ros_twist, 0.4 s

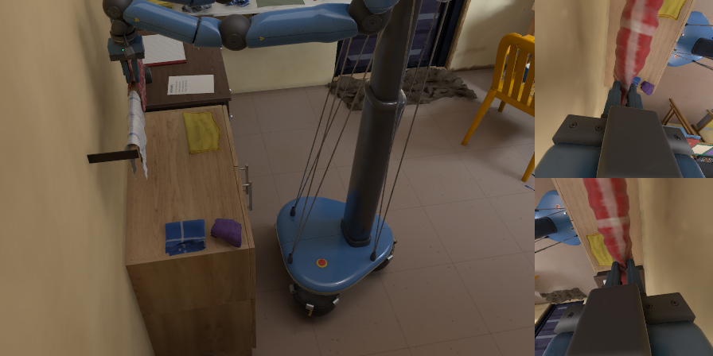R 737 -82 1289, 0 0 -100, 100 0 0, 15. L 738 84 1290, 0 0 -100, -100 1 0, 15. Base. Camera 578 1391 2124, -13 -70 -71, -98 18 1

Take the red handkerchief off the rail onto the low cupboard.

right_twist: {linear: {x: 0.002, y: 0.000, z: 0.008}, angular: {x: 0.00, y: 0.00, z: 0.00}}
right_gripper: {position: 0.009}
left_twist: {linear: {x: 0.000, y: 0.000, z: 0.008}, angular: {x: 0.00, y: 0.00, z: 0.00}}
left_gripper: {position: 0.009}
cmd_vel: {linear: {x: 0.000, y: 0.000}, angular: {z: 0.000}}
